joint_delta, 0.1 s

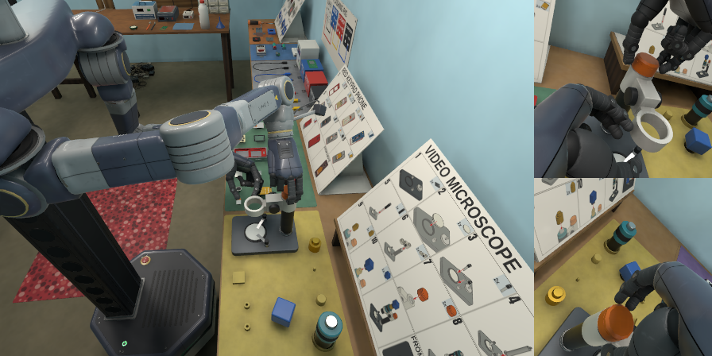R joints -2 101 -109 59 85 -108 139, 552 -73 197, 0 0 -100, 13 -99 0, 47, tips 15 16 124, 24 78 126, 6 78 125, -10 40 63, -21 39 56. L joints -82 -10 59 115 30 -46 49, 439 -32 142, 9 -86 -50, -99 -11 0, 30, tips 15 -24 124, 24 -70 126, 6 -69 125, -10 -40 66, -22 -39 60. Torso joints 588. Base. Camera 461 -567 739, 5 70 -71, 100 -6 1

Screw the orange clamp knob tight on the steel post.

R549529495615456579399499t500500500i500500500m500500500r500500502l500500502 L500502501501498497500501t500500500m500500500r500500500l500500500 T499 B500500500
